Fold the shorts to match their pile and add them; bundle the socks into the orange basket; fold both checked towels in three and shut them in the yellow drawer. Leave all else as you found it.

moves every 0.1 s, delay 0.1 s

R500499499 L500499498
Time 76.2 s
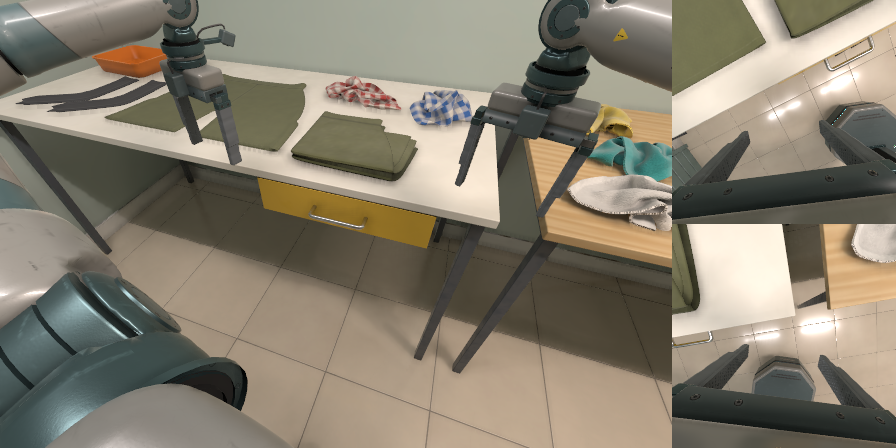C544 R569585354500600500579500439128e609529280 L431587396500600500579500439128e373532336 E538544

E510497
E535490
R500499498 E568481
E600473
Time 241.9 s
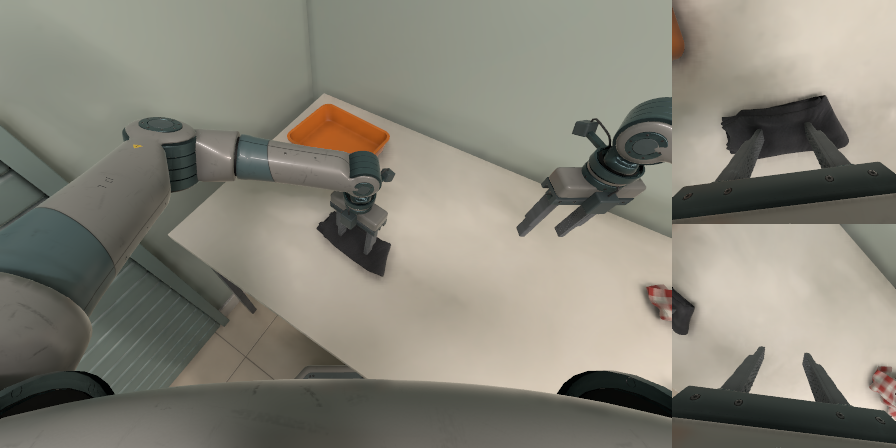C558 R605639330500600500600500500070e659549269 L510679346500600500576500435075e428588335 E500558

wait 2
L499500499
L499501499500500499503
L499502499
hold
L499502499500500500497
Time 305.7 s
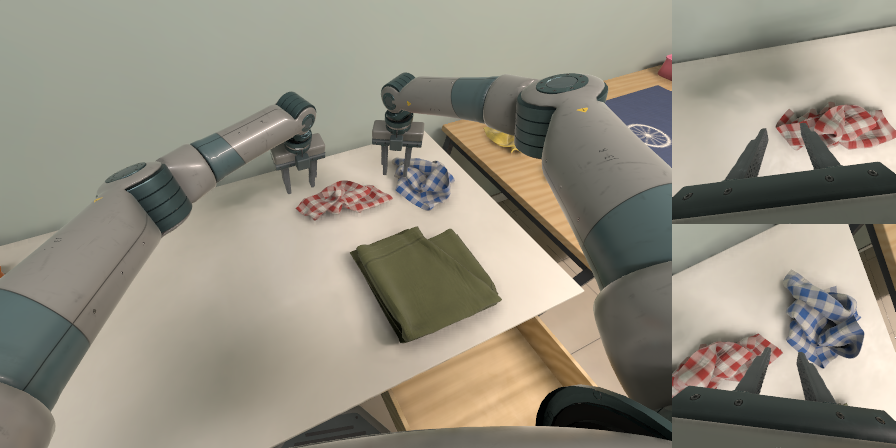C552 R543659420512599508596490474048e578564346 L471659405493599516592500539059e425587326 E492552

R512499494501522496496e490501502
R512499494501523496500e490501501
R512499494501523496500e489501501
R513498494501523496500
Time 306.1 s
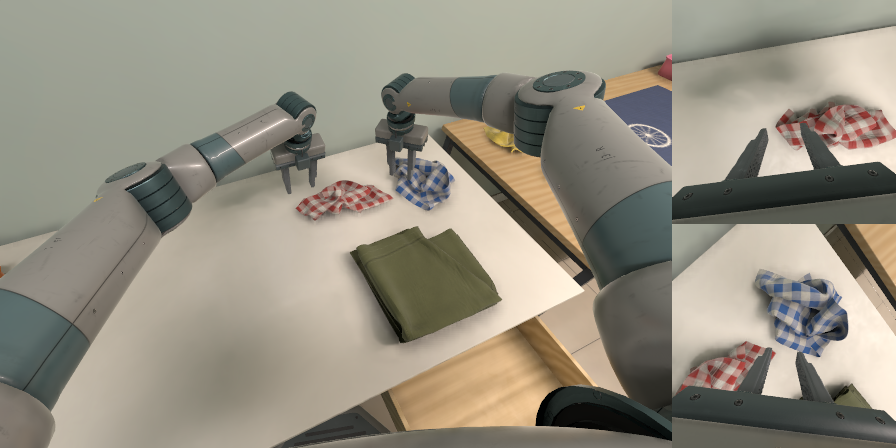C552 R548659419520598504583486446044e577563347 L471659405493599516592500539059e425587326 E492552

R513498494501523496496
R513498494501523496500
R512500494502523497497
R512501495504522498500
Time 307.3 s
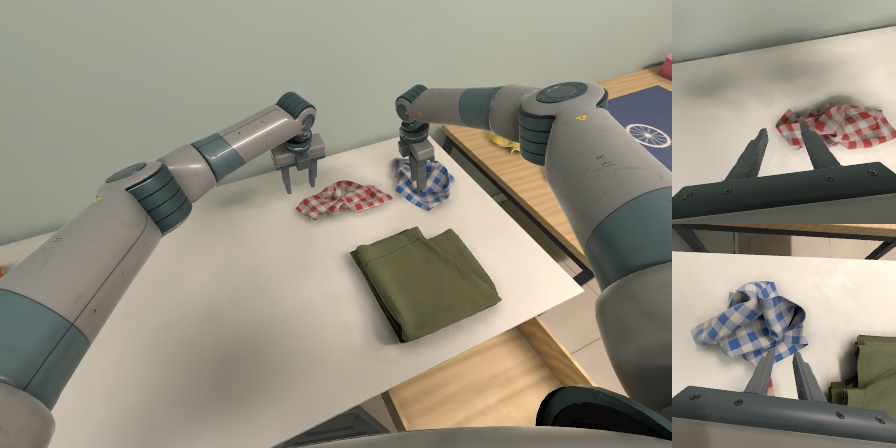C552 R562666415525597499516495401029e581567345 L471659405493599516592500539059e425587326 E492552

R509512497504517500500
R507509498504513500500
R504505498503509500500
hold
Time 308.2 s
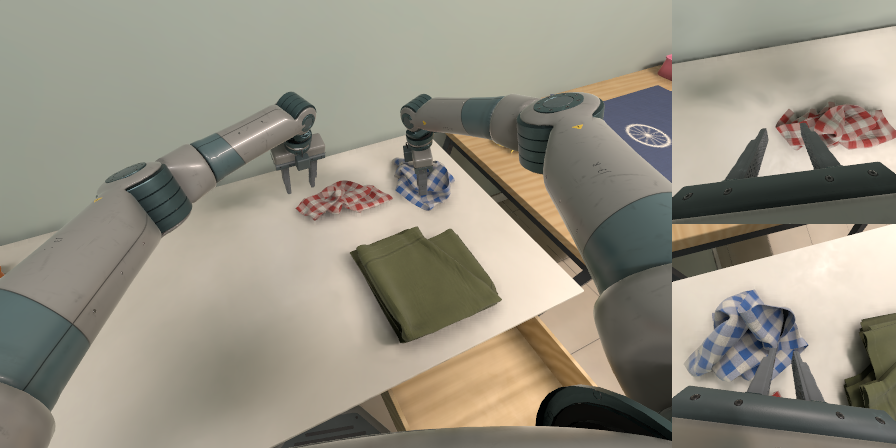C552 R565671415525597499497500400029e581570345 L471659405493599516592500539059e425587326 E492552

R503513500
R504516500
R504516499
R504514498
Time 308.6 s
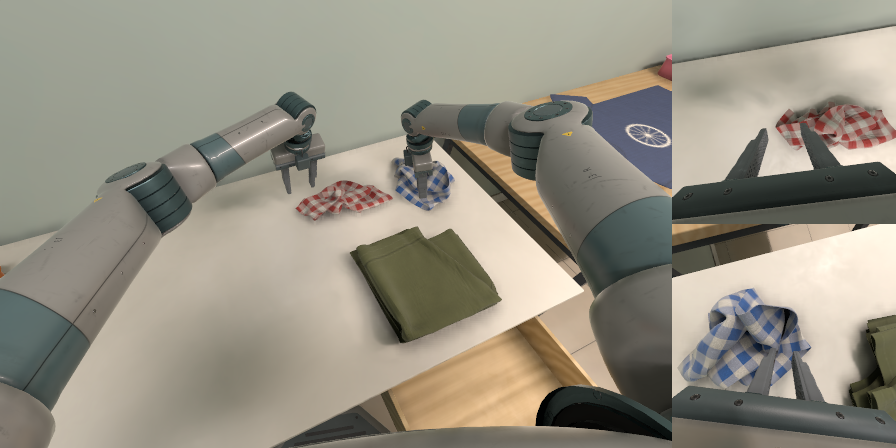C552 R566677416525597499497500400029e579575344 L471659405493599516592500539059e425587326 E492552

R502510498
R501505498
hold
R500499498501500500497
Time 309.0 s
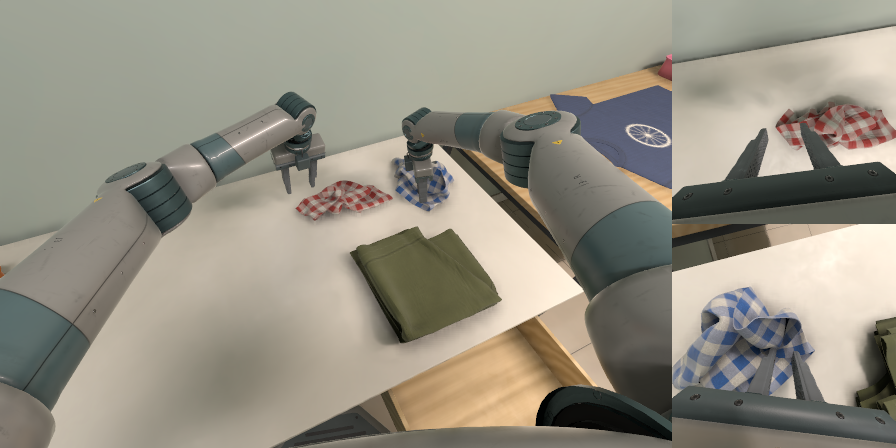C552 R567680416525597499497500400029e578577344 L471659405493599516592500539059e425587326 E492552

R500498498500500500496
hold
R499498498500500500503
hold
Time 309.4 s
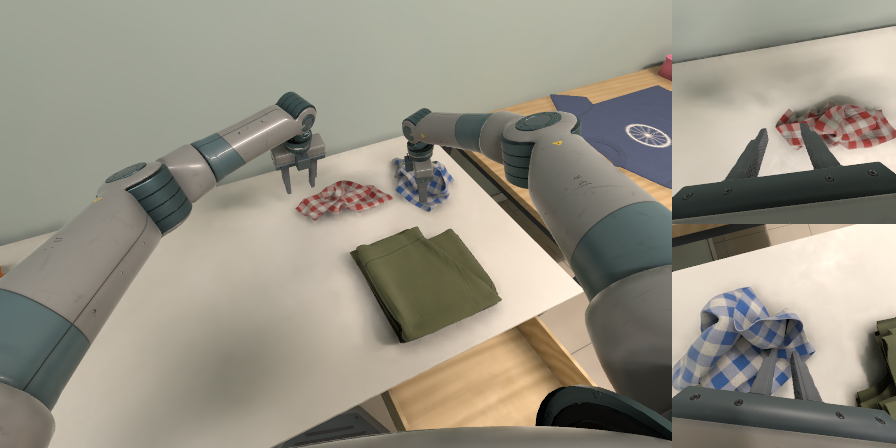C552 R567680416525597499497500400025e578577344 L471659405493599516592500539059e425587326 E492552

hold
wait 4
R500497497
hold
hold
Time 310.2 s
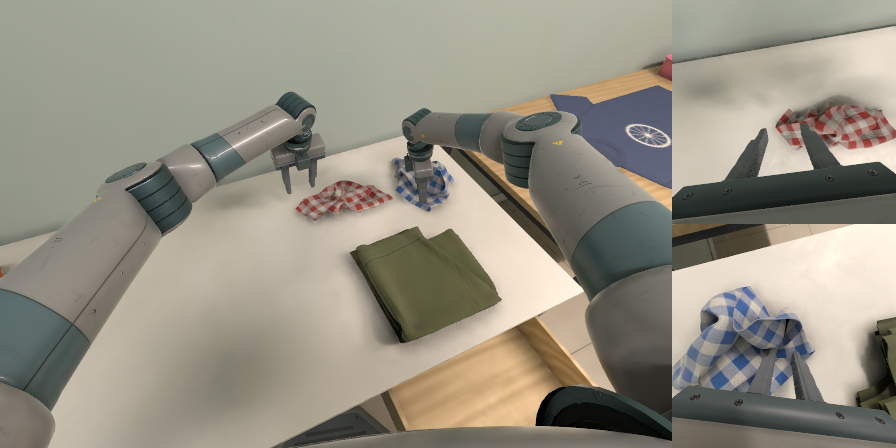C552 R567680416525597499497500400028e578577344 L471659405493599516592500539059e425587326 E492552

hold
hold
R499499500500501500494
R499499501500501500489
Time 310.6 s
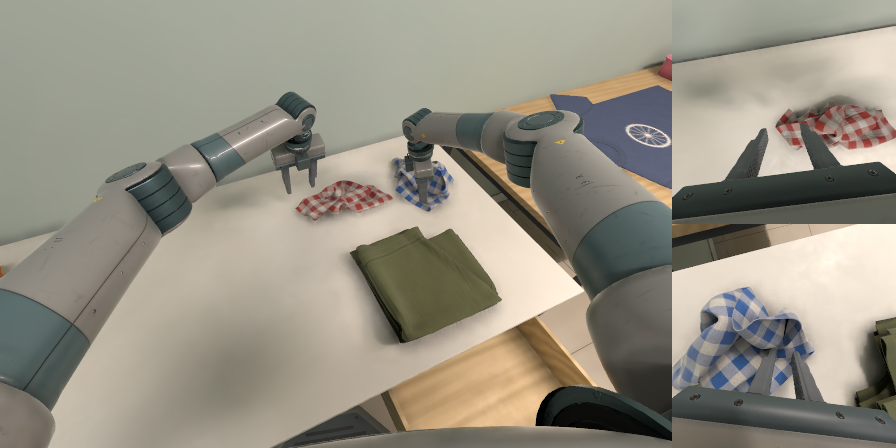C552 R567680416525597499497500400024e579577344 L471659405493599516592500539059e425587326 E492552

R499499502
R499498502500500500494
R499498502
R499498502500500500497
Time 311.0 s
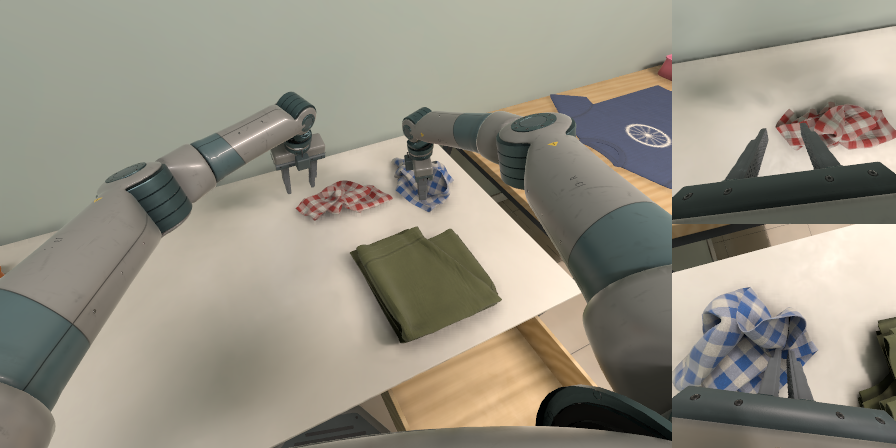C552 R567680417524597499496500400011e576578344 L471659405493599516592500539059e425587326 E492552

R499498502
R499498502501500500495
R499498502
R499499502
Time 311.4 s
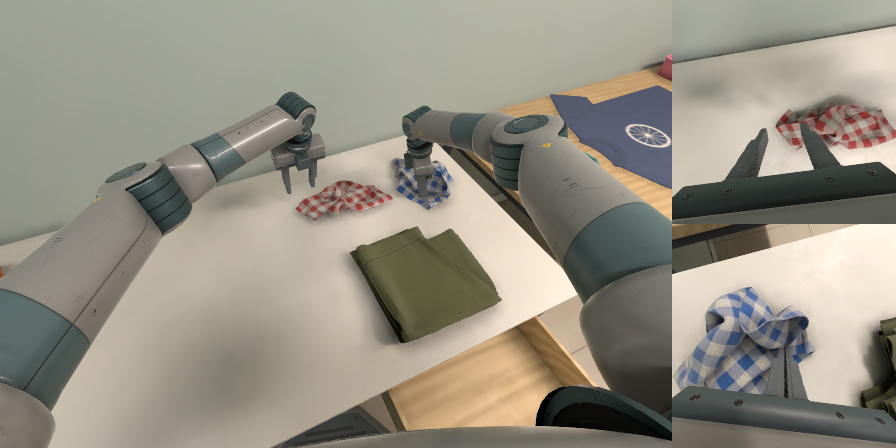C552 R567680418524597499496500400002e574578345 L471659405493599516592500539059e425587326 E492552

R499499500500500500500
R499499499
hold
hold
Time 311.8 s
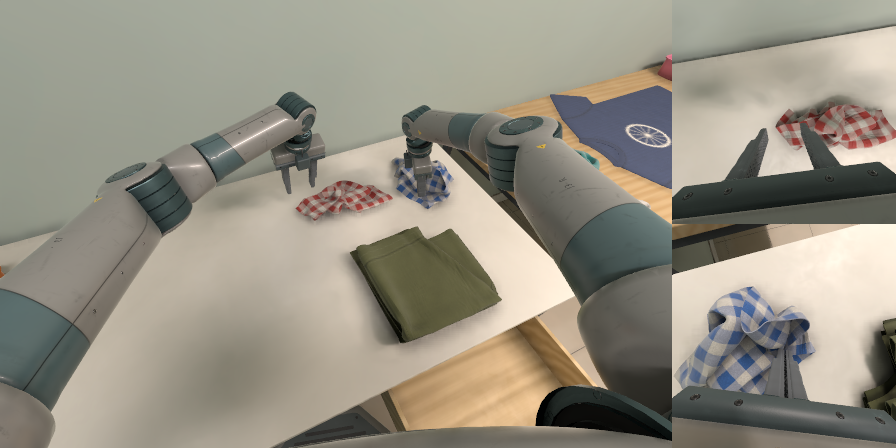C552 R567680419524597499496500400002e572579345 L471659405493599516592500539059e425587326 E492552

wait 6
R499494497
R499489496
R499481494
R499475492
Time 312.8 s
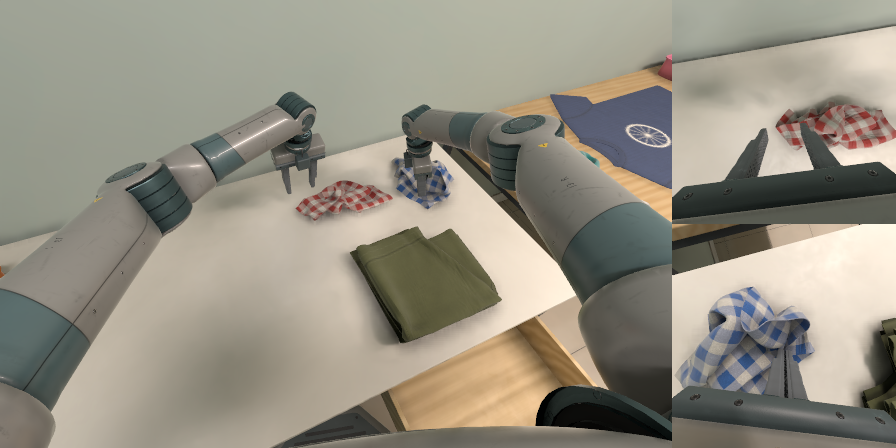C552 R567679419524597499496500400002e574578345 L471659405493599516592500539059e425587326 E492552

R499472491
R499472491500499500500
R499476492
R498481494
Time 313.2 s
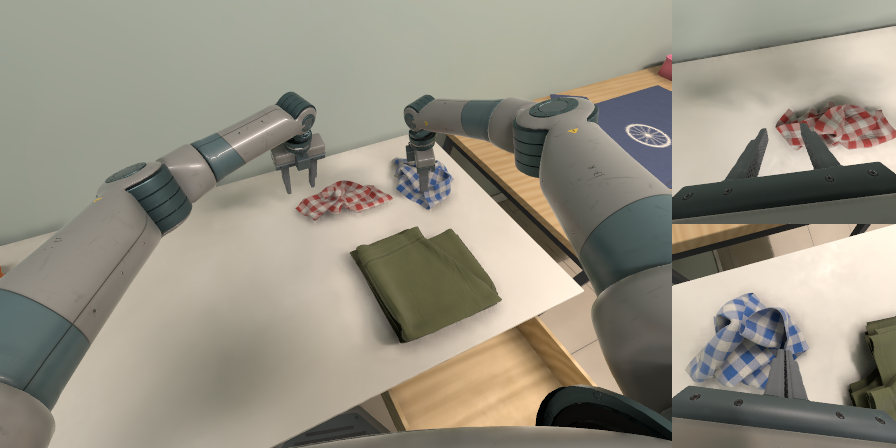C552 R567670417524597500497500400002e583569345 L471659405493599516592500539059e425587326 E492552

R499489496
hold
R499497498
hold
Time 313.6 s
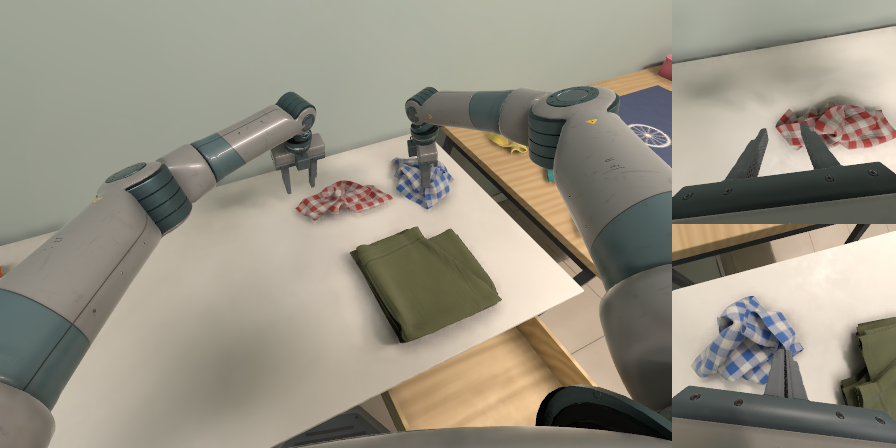C552 R566667416524597499497500400002e584567345 L471659405493599516592500539059e425587326 E492552

hold
R499494498 L497497495500501500500
R499489498500500501500 L494494492500503499500
R499481497501500502500 L489492487500506498500
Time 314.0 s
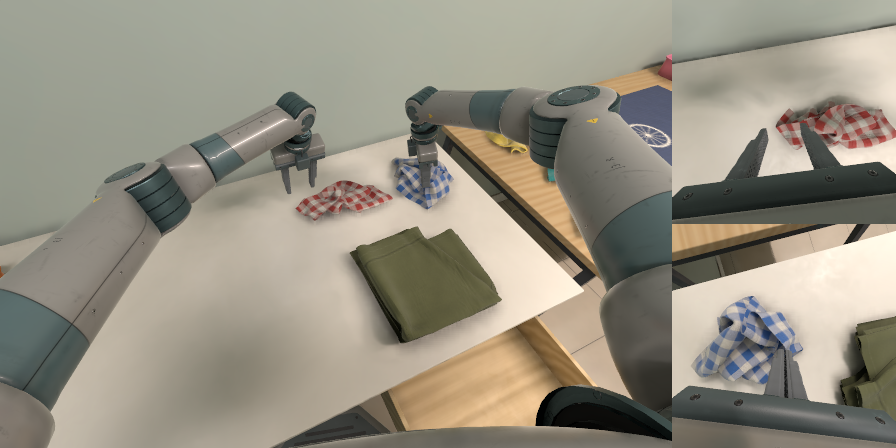C552 R566665416524597499497500400002e585566344 L471659404494599516593500537059e423587325 E492552

R499476496 L486490484499508497497
R498470496501499503500 L483488480499509497500
R497467496500499503500e509481498 L483486478498510497500
R498465496500499503500e509479498 L482486477498511496500
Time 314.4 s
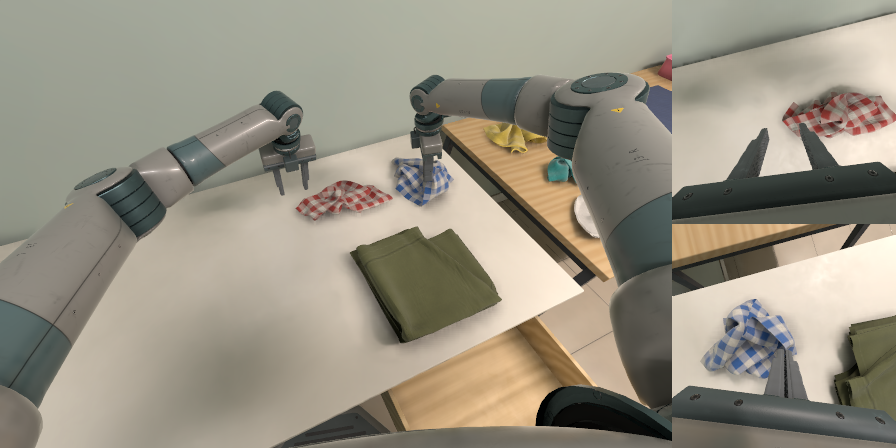C552 R566658415521598501498501400002e589562344 L466655400498599516596498529056e415587324 E492552

R497464496500499503500 L482487476498512496500
R497464495501499503500 L481487476498512496500
R497464495501499503500 L482487475498512496496e468496489
R497463495501499503500 L482486476498511496500
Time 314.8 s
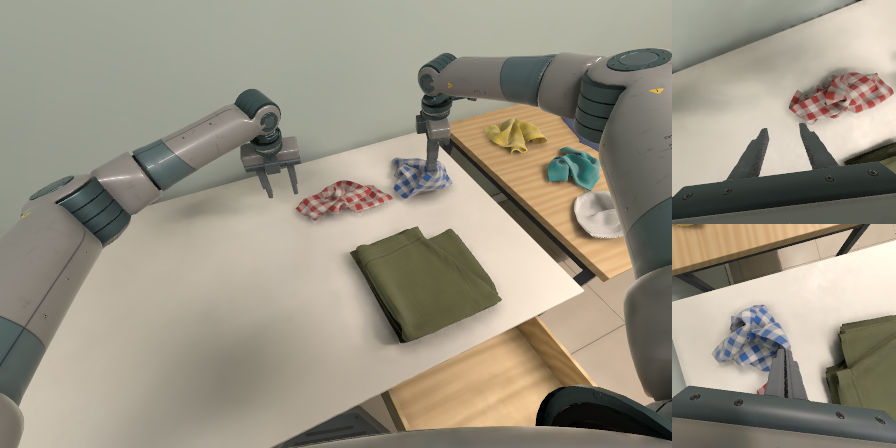C552 R565646414518598502499502400002e594554342 L460651392504599514599494515056e402588320 E492552

R497463495501499503500 L482487476498511497500
R496463495500499504500 L482487476498511497500
R497463495500499504500 L483488476498512497500
R497463495500499503500 L483487476498512496500
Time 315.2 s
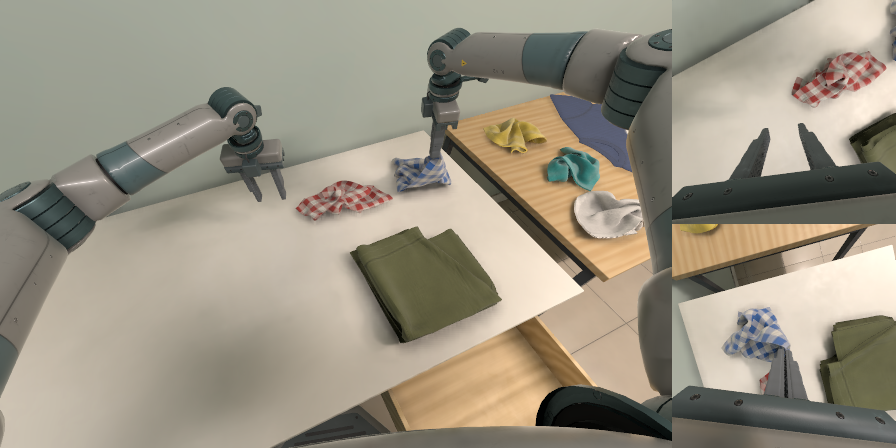C552 R564634413514599503500503400002e599547340 L455647384510599511599490502052e391586315 E492552

R496462495501499503500 L483488476499512496497
R496462494501499503500 L483488476501512495500
R496461494 L483488476503512495500
R497460494500499502500 L483487476506512494500
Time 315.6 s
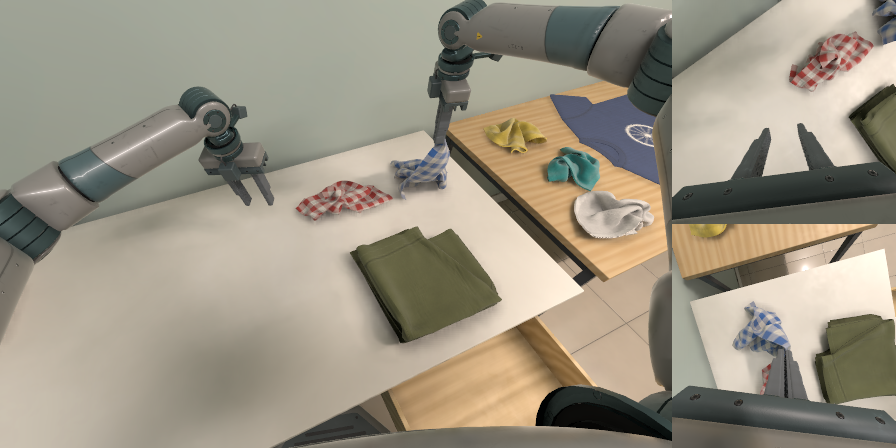C552 R563619411509599504501504400002e604540338 L448642375517598509598484486049e378586307 E492552

R497457494499499502500 L482487476508513494500
R496455494499499502500 L482487475510513493500
R495454493499499502500 L482486474510513493500
R495453493499498501500e494477498 L481486474510513492500
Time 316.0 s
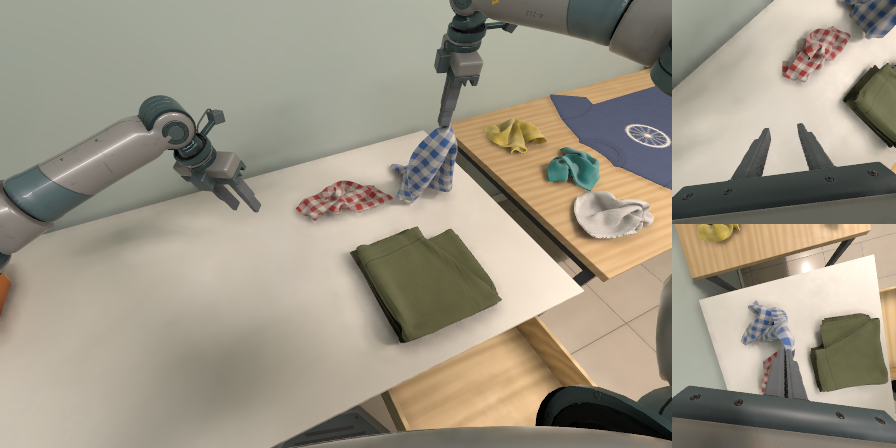C552 R562604410507600503502503400002e605533336 L442638367527595517593480469049e365586296 E492552

R495452493499498501500 L481486474510513492500
R495452493499498501500 L481486474510513492500
R495452492499499502500 L482487473510513493500
R495453492499499502500 L483487474510513493500
